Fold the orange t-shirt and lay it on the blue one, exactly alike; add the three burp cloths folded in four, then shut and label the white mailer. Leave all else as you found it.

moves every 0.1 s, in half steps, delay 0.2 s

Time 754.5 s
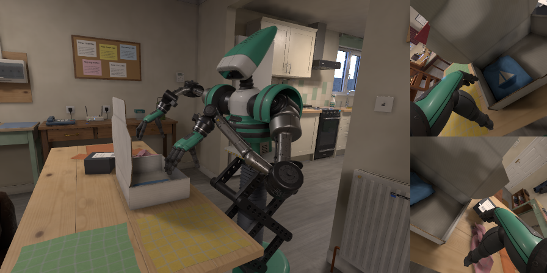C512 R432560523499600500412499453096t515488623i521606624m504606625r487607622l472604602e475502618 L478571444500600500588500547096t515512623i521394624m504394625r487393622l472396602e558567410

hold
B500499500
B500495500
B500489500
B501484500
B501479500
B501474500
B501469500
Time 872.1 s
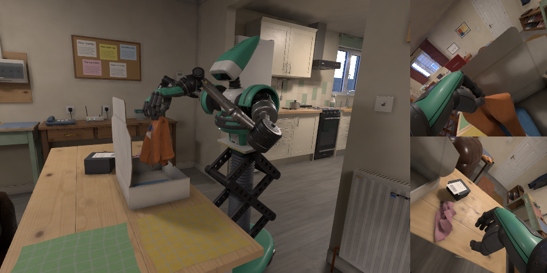C512 R422541578500600500411500454034t515522625i521571625m504571625r488571622l473573610e472504669 L450526455468593483583536543000t515463625i522451625m508450626r488453622l473451609e549539442

L470510480493500515500
L470512480492500514500
L471514482493500512500
L473516486494500513500
L478518487494500513500
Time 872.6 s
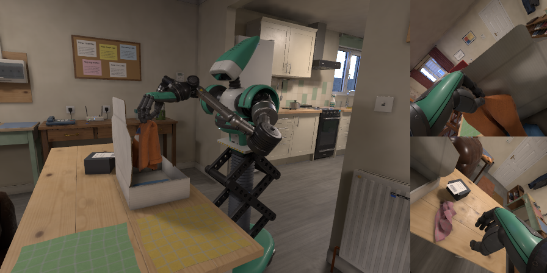C512 R422541578500600500411500454034t515522625i521571625m504571625r488571622l473573610e472504669 L442529449458588477578548540000t515463625i522451625m508450626r488453622l473451609e550542443

L481518489493500512500
L486520492494500510500
L489524495495500509500
L491526495496500507500
L493526496498500508500
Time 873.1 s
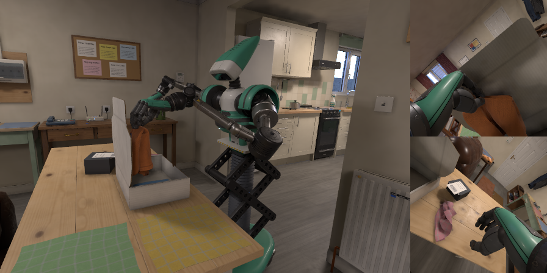C512 R422541578500600500411500454034t515522625i521571625m504571625r488571622l473573610e472504669 L436534446449581473572558538000t515463625i522451625m508450626r488453622l473451609e551546445

L495526497498500508500
L497526498496500507500e513508501
L498522499497500505500
L500512500
hold
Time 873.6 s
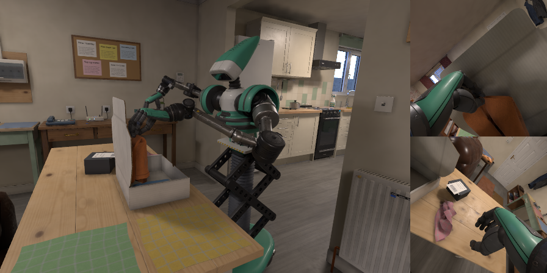C512 R422541578500600500411500454034t515522625i521571625m504571625r488571622l473573610e472504669 L434541445444577471569563536000t515463625i522451625m508450626r488453622l473451609e555550446

hold
hold
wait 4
R500500500498500499500
R498504496490502497500 L500500500
R494506491484504492500e503518507
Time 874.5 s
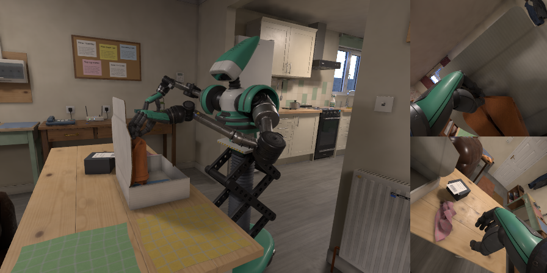C512 R422541578500600500411500454034t515522625i521571625m504571625r488571622l473573610e472505669 L434542445443577470568564535000t515463625i522451625m508450626r488453622l473451609e555551446

R490508485474506489500e506524509
R490510478466506486500e508536507
R492512467461506483500
R492510455458504481500
R494510445454502479500e490554494 Le500498500
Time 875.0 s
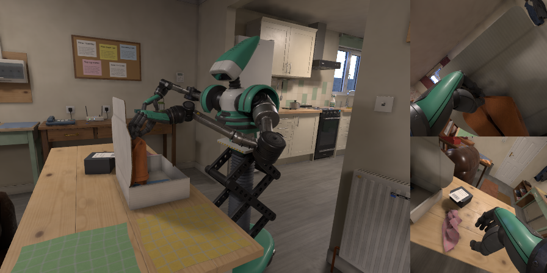C512 R420543573509597478409499458034t515522625i521571625m504571625r488571622l473573610e473511671 L434542445443577470568564535000t515463625i522451625m508450626r488453622l473451609e555551446

R497506435452502478500e485558486
R501498426452500478500e477556477
R507496423457498479500e474546473
R512492423460496481500e475540471
R516490428466494482500e475532471
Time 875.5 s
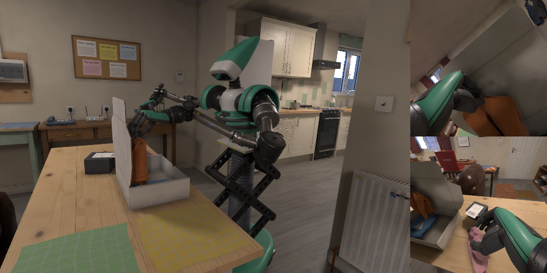C512 R420544554526575440409499459034t515522625i521571625m504571625r488571622l473573610e469527668 L434542445443577470568564535000t515463625i522451625m508450626r488453622l473451609e555550446

R517490438472494485500e477524472
R514492450478496489500e481516477
R512494465486498492500e487510483
R507496481493498496500e492504490
R504498493
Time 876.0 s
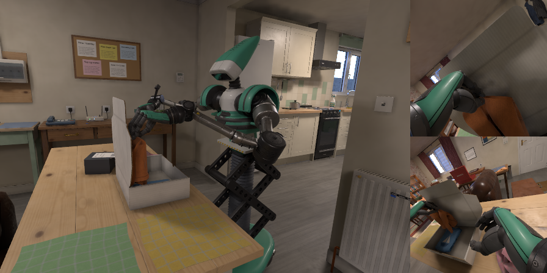C512 R424540536539552424411500454034t515522625i521571625m504571625r488571622l473573610e462535660 L434542445443577470568564535000t515463625i522451625m508450626r488453622l473451609e555550446

R501500498498500499500
R499498502
hold
hold
hold
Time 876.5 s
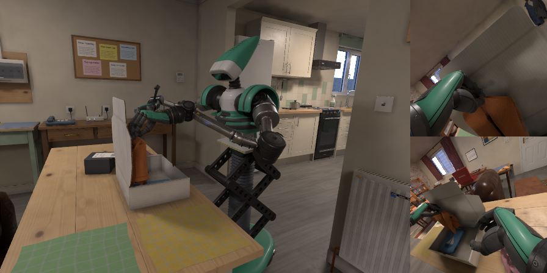C512 R424540534540550423411500454034t515522625i521571625m504571625r488571622l473573610e461536659 L434542445443577470568564535000t515463625i522451625m508450626r488453622l473451609e555550446

R505500489498500499500t500496500i500504500m500504500r500504500l500504500 L505496503501500498500
R508500475495500497500t500491500i500509500m500510500r500510500l500509500 L510492506503500495500
R511500467493500496500t500489500i500511500m500511500r500511500l500511500 L515488507505500491500
R512502465491500495500 L516488508505500489500
R514502462489500495500 L515488509505500489500
R513500459489500495500 L517488510507500488500
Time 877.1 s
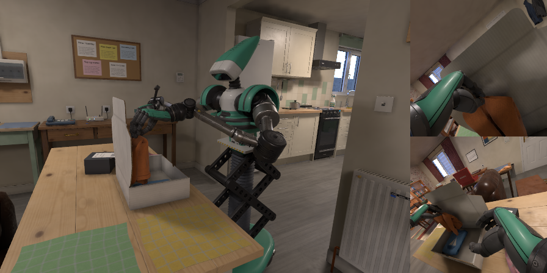C512 R426540530541547422411500454049t515515625i521579625m504579625r488580622l473581610e460539656 L436541446446579472570561537000t515463625i522451625m508450626r488453622l473451609e556549445

R514502454490500494500m500501500 L520486510507500488500
R515502453490502494500 L520484510507500488500
R517500452487502494500 L520486510508500486500
R516500451487500494500 L522484511507500485500
R516502451488500493500 L521486512507500485500
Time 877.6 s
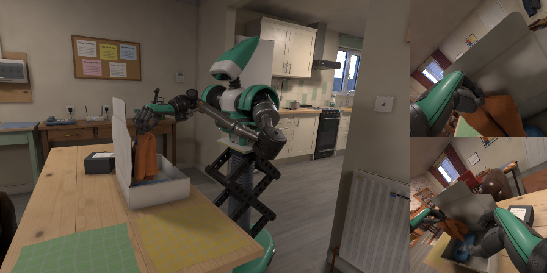C512 R429540518543536417411500454057t515511625i521583625m504583625r488583622l473585610e456547647 L441538449455586477577550540000t515463625i522451625m508450626r488453622l473451609e554545444

R516502451488500493500 L521486512508500486500
R516502451488500493500 L520486510507500488500
R515502453489502495500 L520486510506500487500
R515502455489502495500 L519484511506500487500
R514500457490500494500 L517486510507500488500
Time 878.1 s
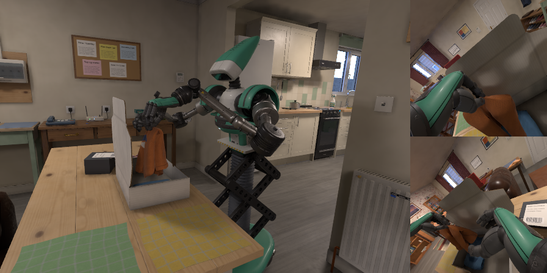C512 R433540504545523414412500453057t515511625i521583625m504583625r488583622l473585610e455556635 L447535452467593483582537543000t515463625i522451625m508450626r488453622l473451609e552542443

R512500461490500494500 L516488508507500488500
R510502464491500495500 L516490508505500489500
R512502468493500496500 L514490508503500490500
R509500473493502496500 L512492507505500491500
R505500484 L507494504
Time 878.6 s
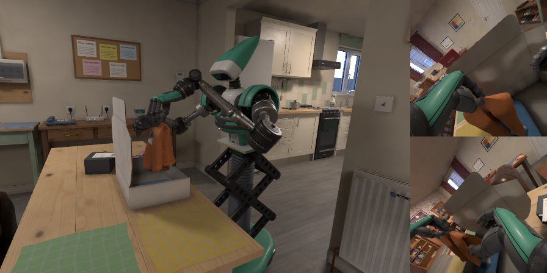C512 R437540493546513412411500454057t515511625i521583625m504583625r488583622l473585610e457563624 L452532455478597488586526544000t515463625i522451625m508450626r488453622l473451609e549539442

hold
hold
hold
hold
hold
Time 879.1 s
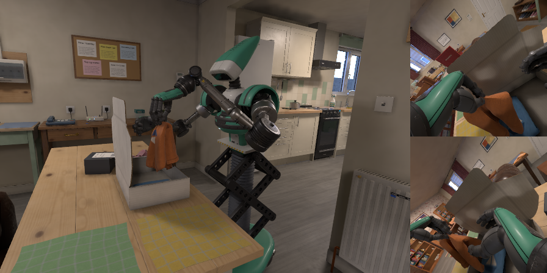C512 R438540489546509411411500454057t515511625i521583625m504583625r488583622l473585610e458566619 L454531456481598490587521545000t515463625i522451625m508450626r488453622l473451609e548538442

hold
hold
hold
hold
hold
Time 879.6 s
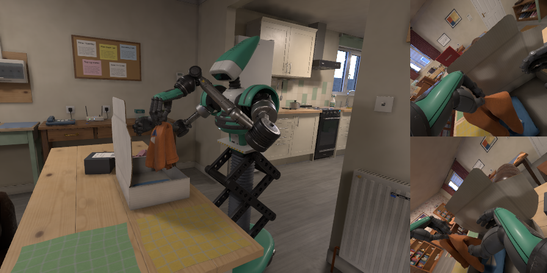C512 R438540489546509411411500454057t515511625i521583625m504583625r488583622l473585610e458566619 L454531456481598490587521545000t515463625i522451625m508450626r488453622l473451609e548538442

hold
hold
hold
hold
hold
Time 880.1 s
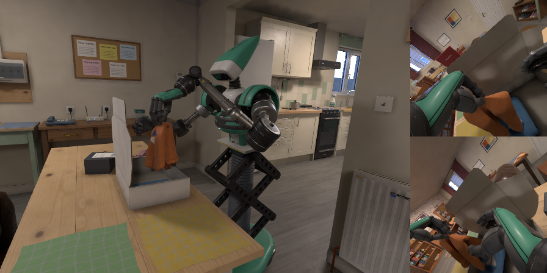C512 R438540489546509411411500454057t515511625i521583625m504583625r488583622l473585610e458566619 L454531456481598490587521545000t515463625i522451625m508450626r488453622l473451609e548538442

hold
hold
hold
hold
R505500491497498501500t500496500i500504500m500503500r500504500l500504500
R510502483496498500500m500504500e503504488
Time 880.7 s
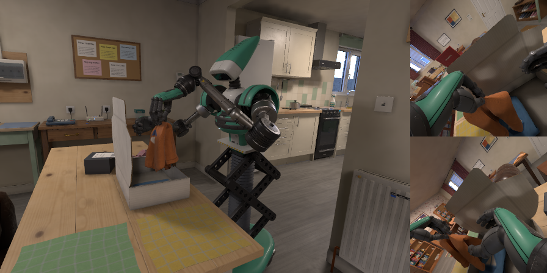C512 R438540489546509411411500454057t515511625i521583625m504583625r488583622l473585610e458566619 L454531456481598490587521545000t515463625i522451625m508450626r488453622l473451609e548538442

R515504479495500497500e507510481
R516504477495500497500
R517506473495500497500
R518506471495500497500
R519504469495500497500
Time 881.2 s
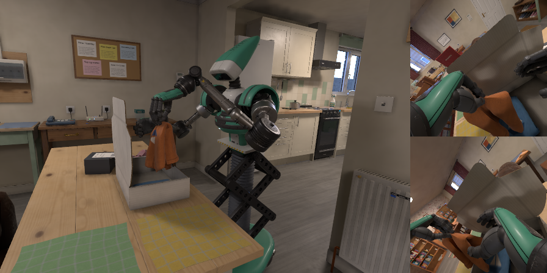C512 R440541484546505412411500453064t515507625i521586625m504587625r488587622l472589609e459568616 L454531456481598490587521545000t515463625i522451625m508450626r488453622l473451609e548538442

R519502469494500499500
R519502469
R518502471
R517500473
R516500474
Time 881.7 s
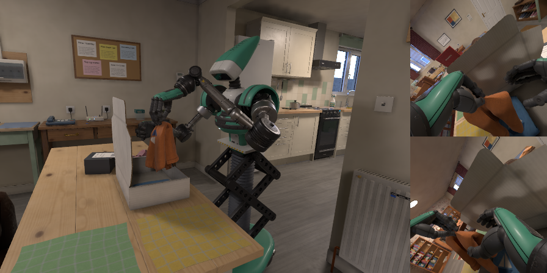C512 R445542476547500412412499453064t515507625i521586625m504587625r488587622l472589609e463572607 L454531456481598490587521545000t515463625i522451625m508450626r488453622l473451609e548538442

R513500478
R513500482
R508500491
hold
hold
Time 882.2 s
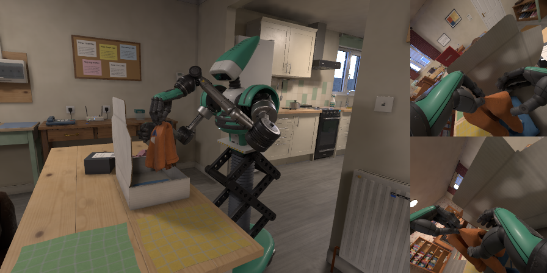C512 R449542469547500412412499453064t515507625i521586625m504587625r488587622l472589609e467574600 L454531456481598490587521545000t515463625i522451625m508450626r488453622l473451609e548538442

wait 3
Rt500504500i500495500m500495500r500496500l500497500
hold
Ri500495500m500495500r500495500l500497500
Rt500503500i500495500m500495500r500495500l500496500
Rt500503500i500495500m500495500r500495500l500496500
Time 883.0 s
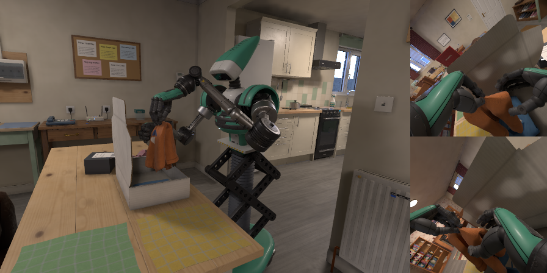C512 R449542469547500411411499453057t515510625i521582625m504583625r488583622l473586609e467575599 L454531456481598490587521545000t515463625i522451625m508450626r488453622l473451609e548538442

Ri500495500m500495500r500495500l500496500
Rt500503500i500495500m500495500r500495500l500497500
Rt500504500i500495500m500495500r500495500l500496500
Rt500504500i500495500m500495500r500494500
Rt500505500i500495500m500495500r500494500l500497500
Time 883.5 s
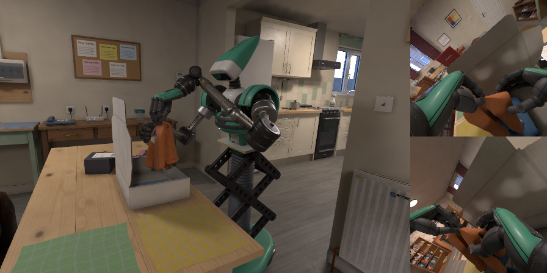C512 R449542469547500411411499453046t515514625i521575625m504576625r488576622l473580610e467575599 L454531456481598490587521545000t515463625i522451625m508450626r488453622l473451609e548538442

Rt500505500i500495500m500495500r500494500l500496500
Rt500506500i500495500m500495500r500494500
Rt500506500i500495500m500495500r500494500l500496500
Rt500506500i500495500m500495500r500494500l500496500
Rt500506500i500495500m500495500r500494500l500496500
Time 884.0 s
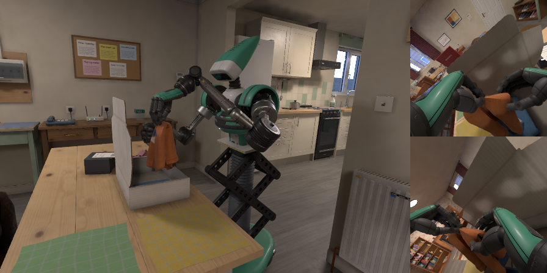C512 R449542469547500411411499453031t515521625i521567625m504568625r488567622l473575609e467574599 L454531456481598490587521545000t515463625i522451625m508450626r488453622l473451609e548538442

Rt500506500i500495500m500495500r500494500l500496500
Rt500506500i500495500m500495500r500494500l500495500
Rt500506500i500495500m500495500r500494500l500495500
Rt500506500i500495500m500495500r500494499l500494500
Rt500506500i500495500m500495500r500494499l500494500
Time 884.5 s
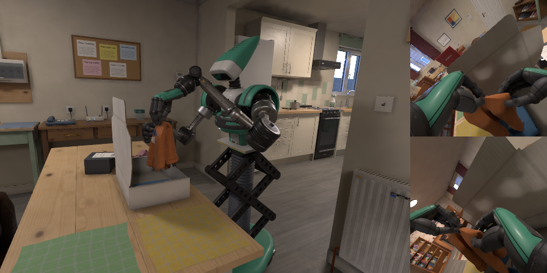C512 R449542469547500411411499453015t515530625i521560625m504560626r488558622l472568610e467575599 L454531456481598490587521545000t515463625i522451625m508450626r488453622l473451609e548538442

Rt500507500i500494500m500494500r500494500l500494500
Rt500507500i500494500m500494500r500495500l500494500
Rt500508499i500493499m500494499r500495500l500494500
Ri500492498m500493499l500494500
Rt501513496i499493498m500496498l500492500
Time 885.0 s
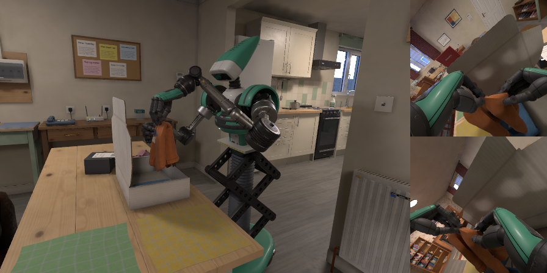C512 R449542469547500411411499453005t515535626i521555627m504554627r488550622l472559610e467575599 L454531456481598490587521545000t515463625i522451625m508450626r488453622l473451609e548538442

Rt502528490i498486495m500492496l501493500
Rt505541480i497479490m501489493
Rt506545477i497476489m501487493
hold
hold
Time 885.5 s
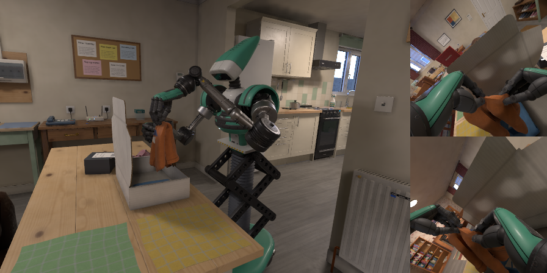C512 R449542469547500411411499453002t515536626i521552626m505553627r487548622l473550610e467575599 L454531456481598490587521545000t515463625i522451625m508450626r488453622l473451609e548538442

hold
Rm500486493
hold
hold
hold
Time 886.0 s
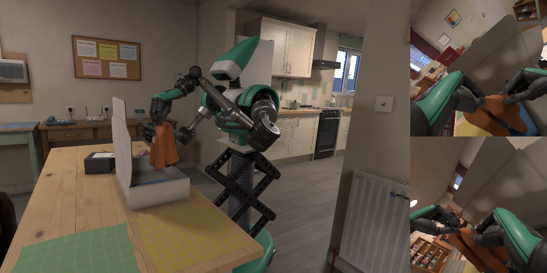C512 R449542469547500411411499453002t515536626i522552626m505554627r487548622l473549610e467575599 L454531456481598490587521545000t515463625i522451625m508450626r488453622l473451609e548538442

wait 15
R499494502503500502500
R497490505510500503500
R495488504515500507500
R497486505515500509500
R497484505517500510500
R496484507518500509500
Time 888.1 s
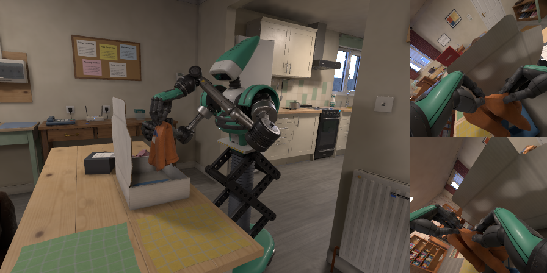C512 R448541469546507412411500454002t515536626i522552626m505554627r487549622l473549610e465573599 L454531456481598490587521545000t515463625i522451625m508450626r488453622l473451609e548538442

R497482505520500510500
R497480505520500510500
R496480502519500511500
R496482502519500511500
R497484501518500509500e474464489
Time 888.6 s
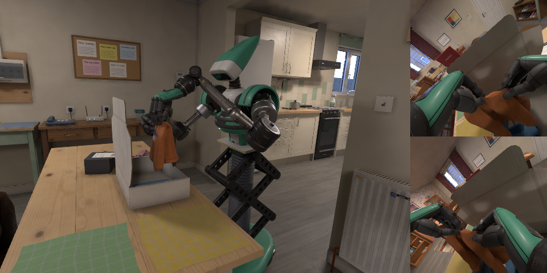C512 R447537471545526415411500454002t515536626i522552626m505554627r487549622l473549610e458566598 L454531456481598490587521545000t515463625i522451625m508450626r488453622l473451609e548538442

R497484501515500509500
R499484502514500508500
R501486503512500507500
R499492502507500504500
hold
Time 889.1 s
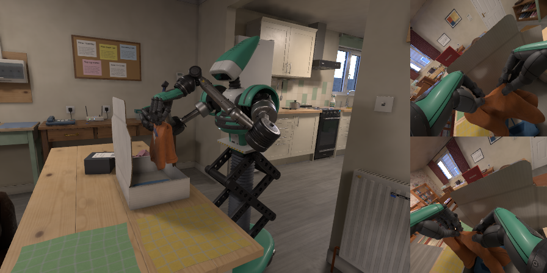C512 R447534471542543420411500454002t515536626i522552626m505554627r487549622l473549610e452558595 L454531456481598490587521545000t515463625i522451625m508450626r488453622l473451609e548538442

hold
R502498501500500500500
hold
hold
hold
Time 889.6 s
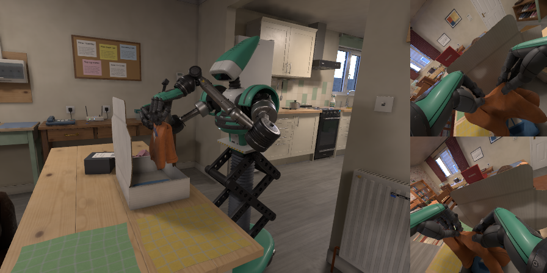C512 R446533472541547421411500454002t515536626i522552626m505554627r487549622l473549610e452556594 L454531456481598490587521545000t515463625i522451625m508450626r488453622l473451609e548538442

hold
hold
hold
hold
hold
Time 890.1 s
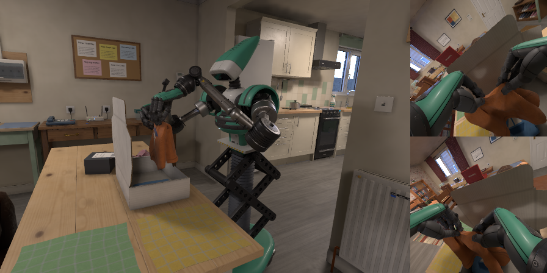C512 R447533472541547421411500454002t515536626i522552626m505554627r487549622l473549610e451556594 L454531456481598490587521545000t515463625i522451625m508450626r488453622l473451609e548538442

hold
hold
hold
hold
hold
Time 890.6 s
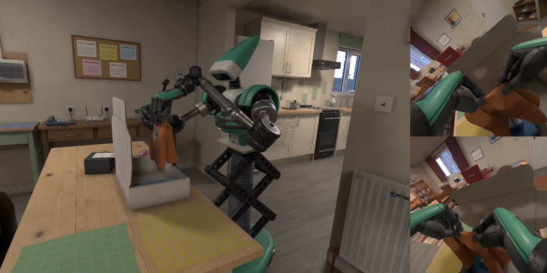C512 R447533472541547421411500454002t515536626i522552626m505554627r487549622l473549610e452556594 L454531456481598490587521545000t515463625i522451625m508450626r488453622l473451609e548538442

hold
hold
hold
hold
hold
R500496500 L500494500
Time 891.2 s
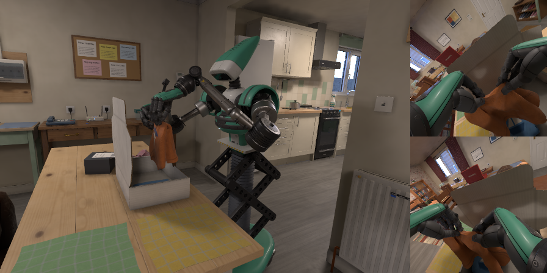C512 R447533472541547421411500454002t515536626i522552626m505554627r487549622l473549610e452556594 L454531456481598490587521545000t515463625i522451625m508450626r488453622l473451609e548538442

R500492500 L500488500
R500488500 L502484501
R500488500 L503482499
R499488502 L501482498
R499490502 L500486500
L500492500
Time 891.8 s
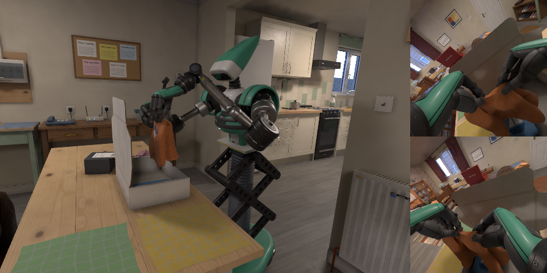C512 R447531471541546421411500454002t515536626i522552626m505554627r487549622l473549610e451555593 L454528456481598490587521545000t515463625i522451625m508450626r488453622l473451609e546537442

R502498501 L500496500
hold
hold
hold
hold
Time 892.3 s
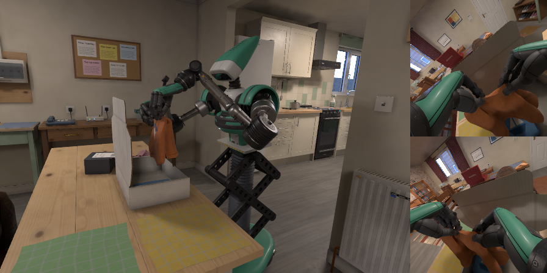C512 R446530472541546421411500454002t515536626i522552626m505554627r487549622l473549610e451554593 L454526456481598490587521545000t515463625i522451625m508450626r488453622l473451609e545536442

B500495500
B500488500
B500480500
B500472500
B500464500
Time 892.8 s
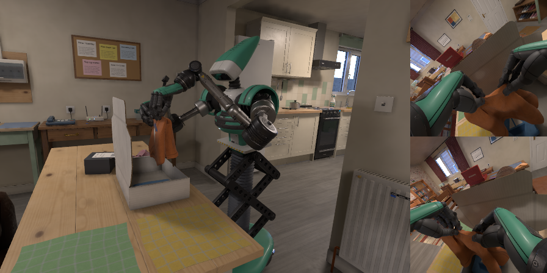C512 R446530473541547422411500454002t515536626i522552626m505554627r487549622l473549610e450555595 L453526457481598491587521545000t515463625i522451625m508450626r488453622l473451609e544536444

B500458500
B500452500
B500447500
B500442500
B500439500
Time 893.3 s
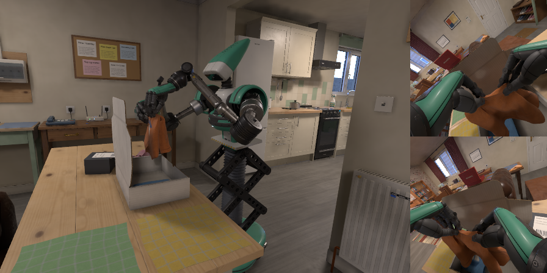C512 R436530491541547422411500454002t515536626i522552626m505554627r487549622l473549610e440554613 L444526475481598490587521545000t515463625i522451625m508450626r488453622l473451609e535536462

B500436500
B500434499
B500433499
B500433500
B500435500
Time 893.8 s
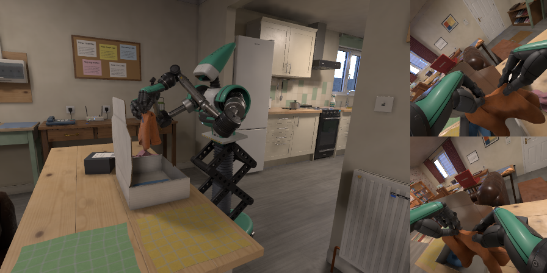C512 R420530522541547421411500454002t515536626i522552626m505554627r487549622l473549610e425555643 L428526506481598490587521545000t515463625i522451625m508450626r488453622l473451609e519536493

B500437500
B500440500
B500444500
B500449500
B500454500
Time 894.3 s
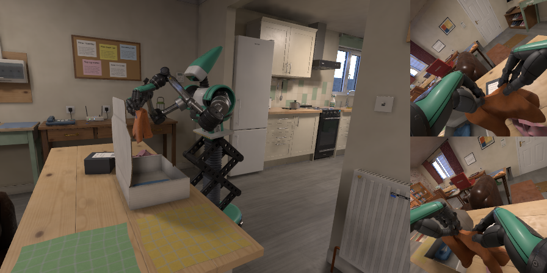C512 R404530553541546421411500454002t515536626i522552626m505554627r487549622l473549610e409555675 L411526537481598490587521545000t515463625i522451625m508450626r488453622l473451609e503536524

B500461500
B500468500
B500475500
B500483500
B500491500
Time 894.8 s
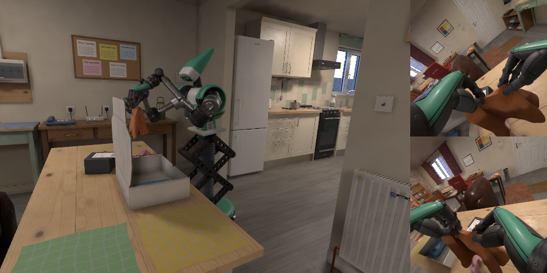C512 R393530575541546421411500454002t515536626i522552626m505554627r487549622l473549610e398555696 L400526559481598490587521545000t515463625i522451625m508450626r488453622l473451609e492536545

hold
hold
hold
hold
hold
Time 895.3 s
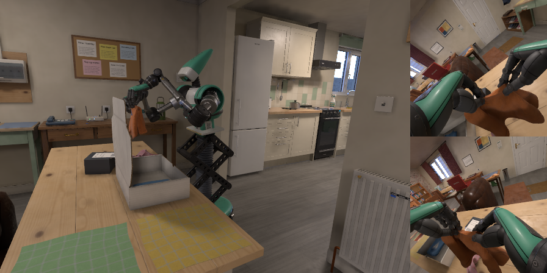C512 R391530578541546421411500454002t515536626i522552626m505554627r487549622l473549610e396555700 L398526562481598490587521545000t515463625i522451625m508450626r488453622l473451609e490536549

hold
hold
hold
hold
hold
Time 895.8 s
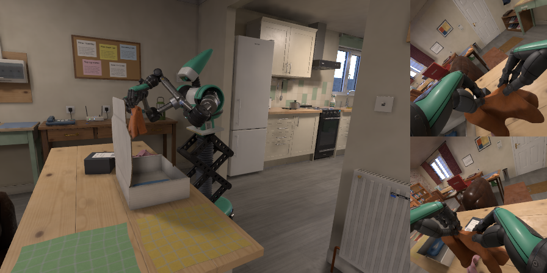C512 R391530579541546421411500454002t515536626i522552626m505554627r487549622l473549610e396555700 L398526563481598490587521545000t515463625i522451625m508450626r488453622l473451609e490536549

R489500507 L489498507
R477500512 L477500512
R468500514 L468500514
R466500514 L466500514
R463500515 L466500514
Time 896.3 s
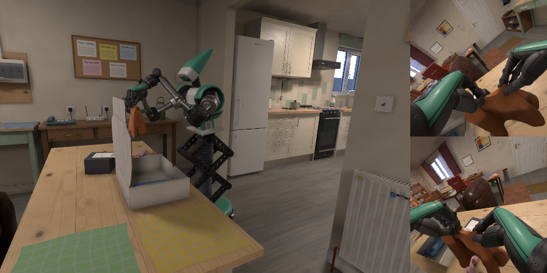C512 R389530580541547421411500454002t515536626i522552626m505554627r487549622l473549610e395554701 L396526564481598490587521545000t515463625i522451625m508450626r488453622l473451609e487536550

R463500515 L463500515
R461500514 L461502514
R458502515 L461504514
R458504515 L458504515
R457504514 L457504514
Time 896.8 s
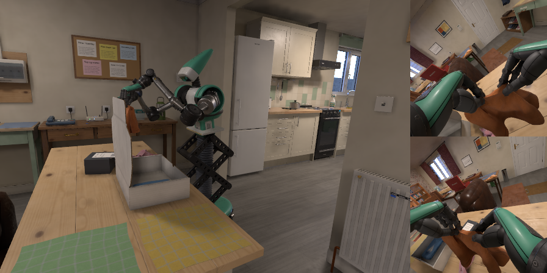C512 R379530584541547421411500454002t515536626i522552626m505554627r487549622l473549610e394553705 L386526568481598490587521545000t515463625i522451625m508450626r488453622l473451609e478536553

R456504511 L456504511
R454506510 L455504508
R455508508 L456506506
R455508505 L457506505
R457506502 L457508502
